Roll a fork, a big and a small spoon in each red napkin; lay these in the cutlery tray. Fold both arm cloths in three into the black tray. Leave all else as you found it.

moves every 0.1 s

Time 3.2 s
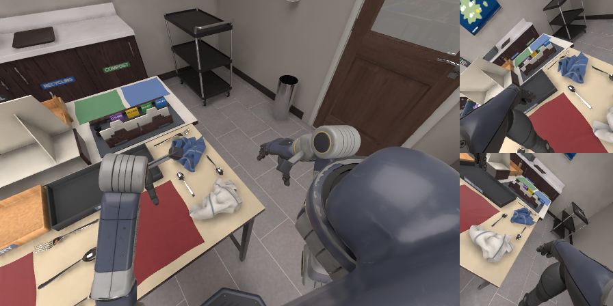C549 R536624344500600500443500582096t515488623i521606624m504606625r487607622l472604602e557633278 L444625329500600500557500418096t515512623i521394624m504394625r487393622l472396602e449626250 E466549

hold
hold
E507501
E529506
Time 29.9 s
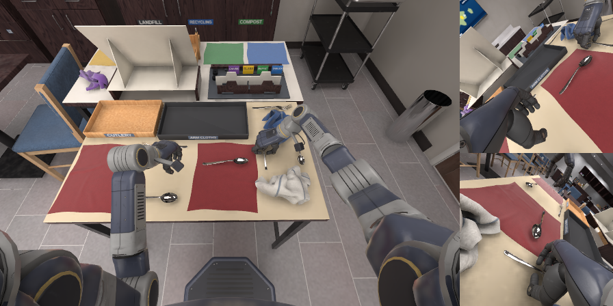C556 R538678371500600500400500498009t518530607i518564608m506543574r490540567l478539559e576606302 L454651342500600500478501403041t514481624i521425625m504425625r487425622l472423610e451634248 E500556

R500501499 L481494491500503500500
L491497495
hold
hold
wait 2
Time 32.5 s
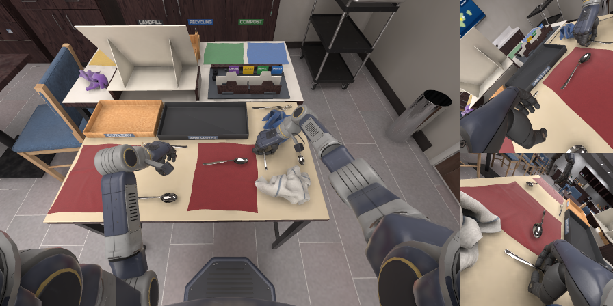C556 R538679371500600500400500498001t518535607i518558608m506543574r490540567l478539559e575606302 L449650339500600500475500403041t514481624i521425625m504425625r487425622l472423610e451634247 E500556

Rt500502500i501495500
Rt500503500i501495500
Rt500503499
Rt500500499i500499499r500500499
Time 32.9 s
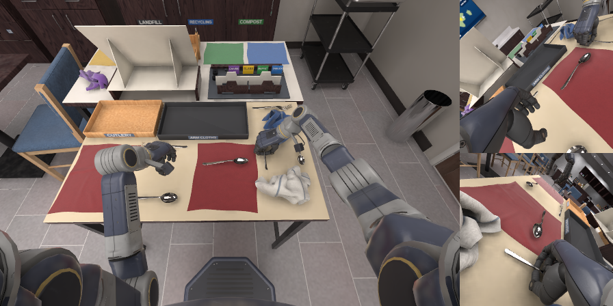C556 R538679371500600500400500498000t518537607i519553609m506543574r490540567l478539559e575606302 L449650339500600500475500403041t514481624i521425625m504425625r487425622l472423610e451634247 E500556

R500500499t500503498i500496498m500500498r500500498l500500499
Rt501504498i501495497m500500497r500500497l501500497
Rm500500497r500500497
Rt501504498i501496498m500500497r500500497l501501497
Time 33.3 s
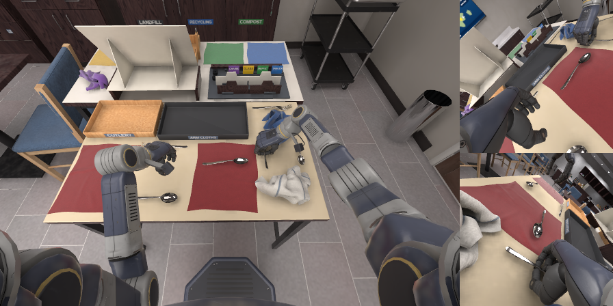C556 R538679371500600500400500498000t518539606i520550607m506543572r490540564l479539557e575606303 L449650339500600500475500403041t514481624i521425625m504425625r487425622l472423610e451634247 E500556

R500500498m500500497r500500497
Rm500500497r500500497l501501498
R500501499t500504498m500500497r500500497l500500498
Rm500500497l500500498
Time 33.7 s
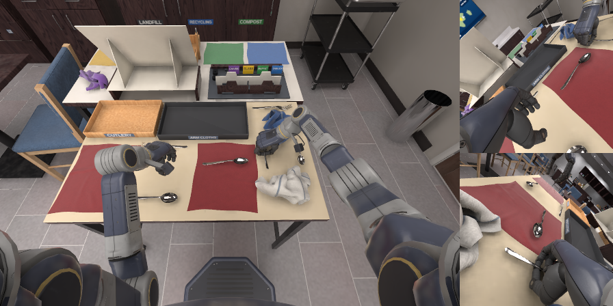C556 R538679371500600500400500498000t518539606i520550607m506543568r490540560l479540554e575606303 L449650339500600500475500403041t514481624i521425625m504425625r487425622l472423610e451634247 E500556

Rm500500497r500501497l500500498
Rm500500497l500501498
hold
Rm500501498r499501499l500501499
Rl500501499
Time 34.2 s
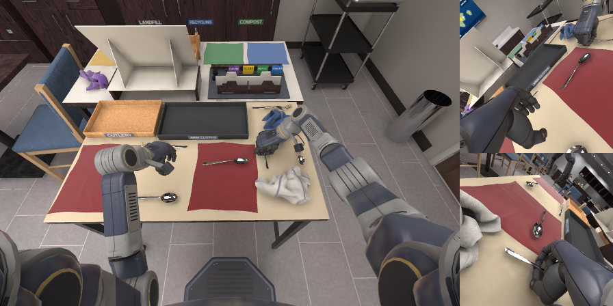C556 R538679371500600500400500498000t518539606i520549607m506544563r490541557l478541551e575606303 L449650340500600500475500403041t514481624i521425625m504425625r487425622l472423610e451634247 E500556

Rm500501499r500501499
Rt500503499i500498499m500501500r500501500l500500501
R500499499t500499500i499504500m500499505r500500502l501498502
Rt500494501i499511501m500501507r500499507l501498504
R500499498t500492502i498512501m500499510r500499505l501498507
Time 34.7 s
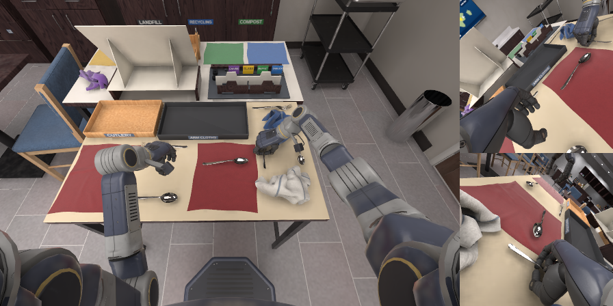C556 R538679371500600500400500498000t517536606i519556607m506545569r490541561l479540554e575606303 L449650340500600500475500403041t514481624i521425625m504425625r487425622l472423610e451634247 E500556

Rt500494501i498510501l500499506
Ri498507501r500500502
Rt500498500r500500502
Rr500500502
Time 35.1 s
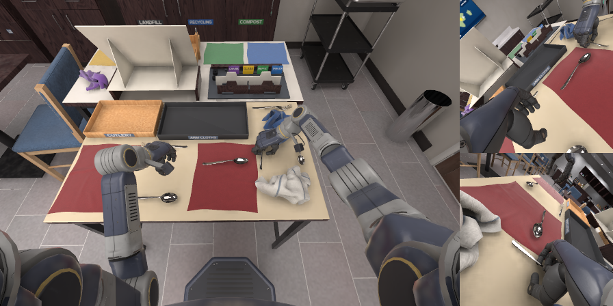C556 R538679371500600500400500498008t517531607i518564608m506543574r490541564l478539559e575606303 L449650340500600500475500403041t514481624i521425625m504425625r487425622l472423610e451634247 E500556

Rr500500502 L500500499
hold
R499499500500501500500
R499499500500502500500i499500501
R498498501500503500500t500502499i500499499
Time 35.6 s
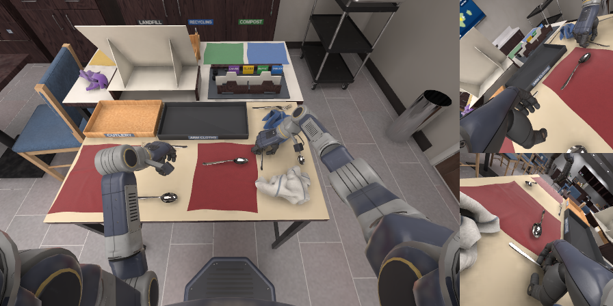C556 R538679371500600500400500499009t517530607i517565608m506543574r490541565l478539559e575606303 L449650339500600500475500403041t514481624i521425625m504425625r487425622l472423610e451634247 E500556

R497498501500504500500t501505498i501496498m500500497r500500498l500501498
R496498502501505500500t501500500i500498500m499500500r500499501l501500500
R497498502501504500500t500498501m500500501
R498498500500503500500i500501501l500500501
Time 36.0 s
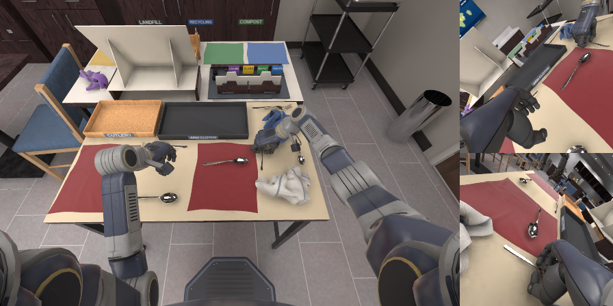C556 R537678372500600500400500506006t518532606i518563608m506543573r490540566l479539559e575607301 L449650339500600500475500403041t514481624i521425625m504425625r487425622l472423610e451634247 E500556

R499498500500502500500
hold
R500499499
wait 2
Rt500501499i500499499
Rt500504498i500497498m500500498r500501498l501500499
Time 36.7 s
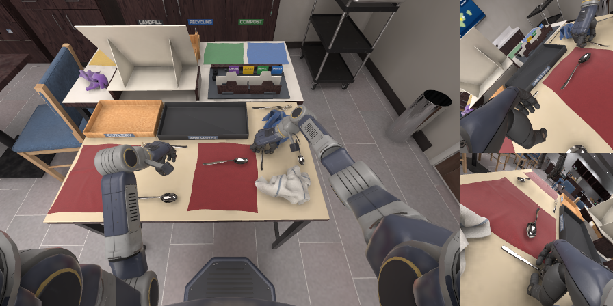C556 R536678372500600500400500507007t518531606i518563607m506543574r490540566l478539559e575607301 L449650339500600500475500403041t514481624i521425625m504425625r487425622l472423610e451634247 E500556

Rt500501500i500499500m499500500r500501500l501500500
Rt500502500i500498500m500500499r500500499l500500499
Rt500502499i500498499m500500497r500500497l500500497
Rt500503499i500497499
Rt500499501i500500501m500500502r500500502l500500502
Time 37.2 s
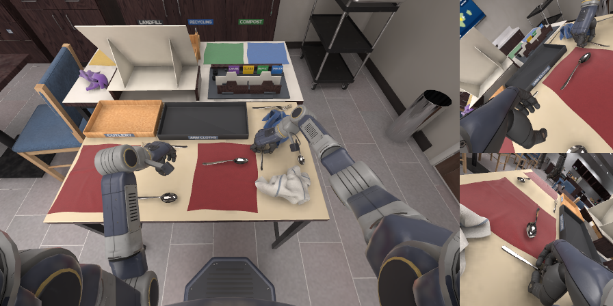C556 R536678372500600500400500507002t518535605i518560606m506543571r490540563l479539556e575607301 L449650339500600500475500403041t514481624i521425625m504425625r487425622l472423610e451634247 E500556

Rt500501500i500499500m500500502r500500502l500500502
Rt500500501i500499501m500500503r500500503l500500503
Rt500501500i500499500r500500501l500500501
Rt500499501i500501501
Rt500502499i500498499m500501500r500500499l500500499
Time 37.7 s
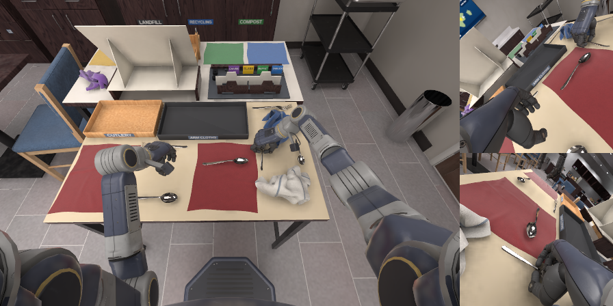C556 R536678372500600500400500507002t518535606i518560608m506543574r490540566l478539560e575607301 L449650339500600500475500403041t514481624i521425625m504425625r487425622l472423610e451634247 E500556

Rt500502500i500497500r499500500l501500500
Rt500504500i501495500
Rm500500501
Ri501495500
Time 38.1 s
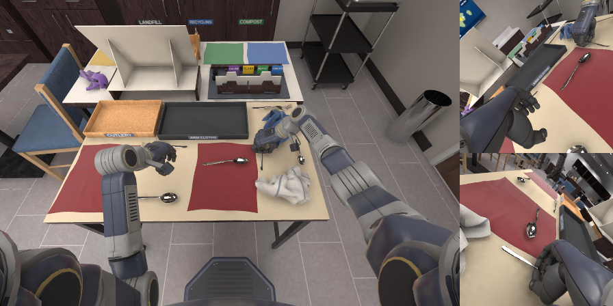C556 R536678372500600500400500507000t518538606i519556608m506544574r490540566l479539559e575607301 L449650339500600500475500403041t514481624i521425625m504425625r487425622l472423610e451634247 E500556

Rt500498499i500499499r501500500
Rt500501498i500498498m500500498r501500498l500500498
Rm500500497r500500497
Rt500504499i500497499m500500497r500500497l501500497
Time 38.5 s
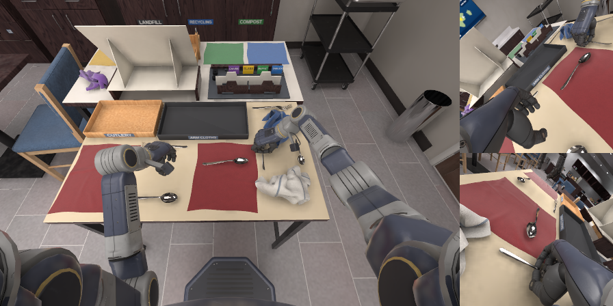C556 R536678372500600500400500507000t518537605i519554607m507544572r490540564l479539558e575607301 L449650339500600500475500403041t514481624i521425625m504425625r487425622l472423610e451634247 E500556

Rm500500497r500500497
Rm500500497r500500497l501500498
Rt501503499m500500497r500500497l500500498
Rm500500497r500500497l500500498
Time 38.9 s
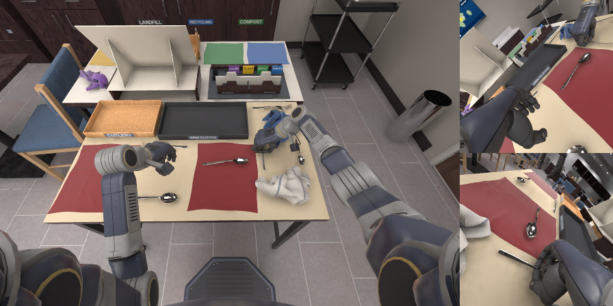C556 R536678372500600500400500507000t518538606i519554607m507544568r490540560l479539555e575607301 L449650339500600500475500403041t514481624i521425625m504425625r487425622l472423610e451634247 E500556

R500497499i501497499m500500497l500501498
R500495499m500500497r500501498
R500493499
R499491498500501500500m500501498r499501499l500501499
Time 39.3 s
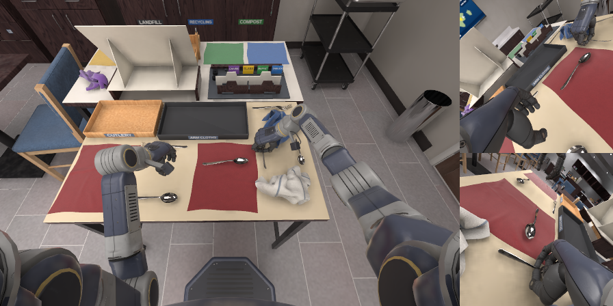C556 R536676372500600500400500507000t518539605i520553607m507544565r491541558l479540553e576607301 L449650339500600500475500403041t514481624i521425625m504425625r487425622l472423610e451634247 E500556

R498489497500502500500
R497487497500503500500t500503499r500501499
R497485497500505500500i500498499r500502499
R494486496500508500500
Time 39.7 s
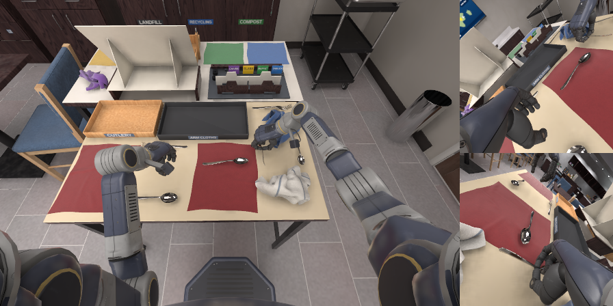C556 R535670372500600500401500514000t518540605i520553607m507545564r490542557l479541552e579609298 L449650339500600500475500403041t514481624i521425625m504425625r487425622l472423610e451634247 E500556

R492487495500510500500i500497499
R489490494500513500500
R487494493500515500500
R485497492500516500500
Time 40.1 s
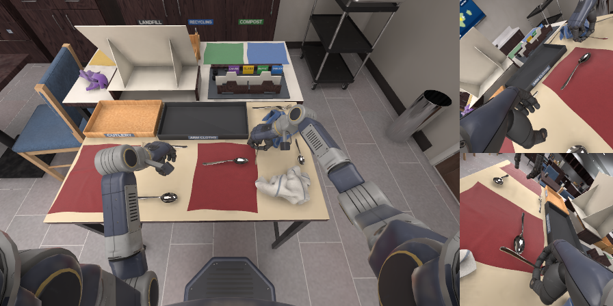C556 R531667370500600500405500531000t518540605i519552608m507545564r490543557l478541552e581614292 L449650339500600500475500403041t514481624i521425625m504425625r487425622l472423610e451634247 E500556

R483499491500517500500e500511485
R483499491500518500500
R483499492500518500500
R484499492500518500500
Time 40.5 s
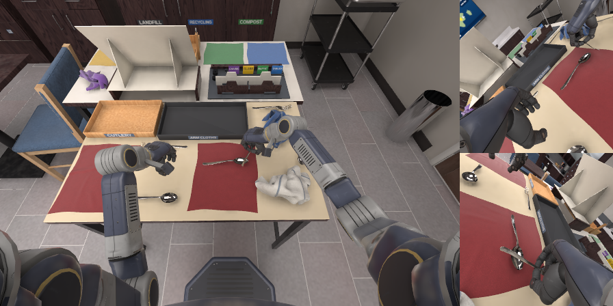C556 R523667366500600500418500557000t518540605i519552608m507545564r490543557l478541552e580619285 L449650340500600500475500403041t514481624i521425625m504425625r487425622l472423610e451634247 E500556

R484499491500518500500
R483499491500518500500
R483499492500518500500
R483499492500518500500
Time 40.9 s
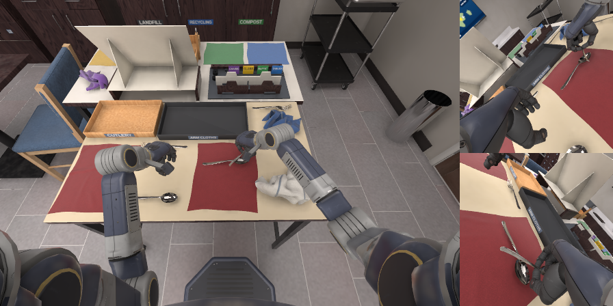C556 R516667363500600500436500577000t518540605i519552608m507545564r490543557l478541552e576624279 L449650340500600500475500403041t514481624i521425625m504425625r487425622l472423610e451634247 E500556

R484499492500518500500
R484499492500518500500
R484499492500518500500
R483500491500518500500
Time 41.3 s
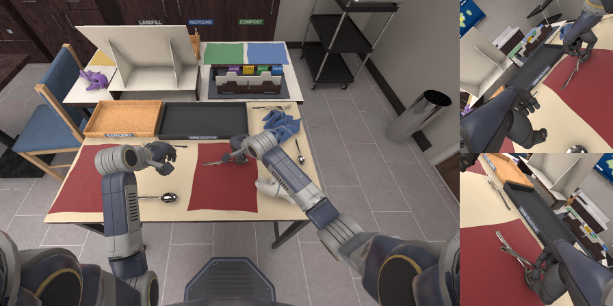C556 R509667360500600500459500591000t518540605i519552608m507545564r490543557l478541552e570627277 L449650340500600500475500403041t514481624i521425625m504425625r487425622l472423610e451634247 E500556

R483500491501518500500
R484500492501517500500
R485500493500516500500
R486503493500515500500
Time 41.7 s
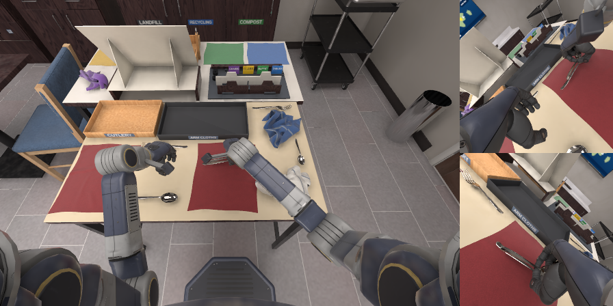C556 R502667357500600500481500598000t518540605i519552608m507545564r490543557l478541552e564627277 L450650340500600500475500403041t514481624i521425625m504425625r487425622l472423610e451634247 E500556

R488506494500514500500
R489508495500513500500
R489508495500511500500
R491506495500509500500
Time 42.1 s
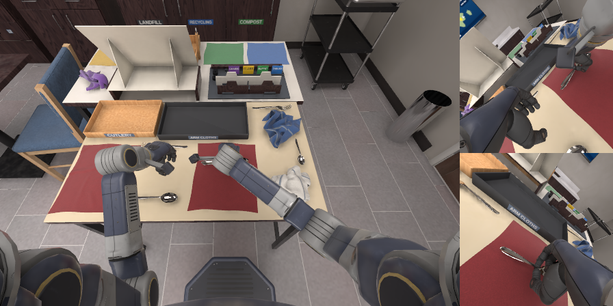C556 R497671355500600500502500600000t518540605i519552608m507545564r490543557l478541552e559627279 L450650340500600500475500403041t514481624i521425625m504425625r487425622l472423610e451634247 E500556

R494504497500506500500e496497508
R497502498500503500500
hold
hold
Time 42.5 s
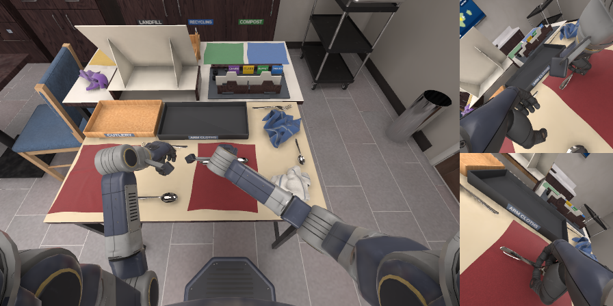C556 R495672354500600500506500600000t518540605i519552608m507545564r490543557l478541552e558626281 L450650340500600500475500403041t514481624i521425625m504425625r487425622l472423610e451634247 E500556

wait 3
R501500499
hold
R501500499
hold
hold
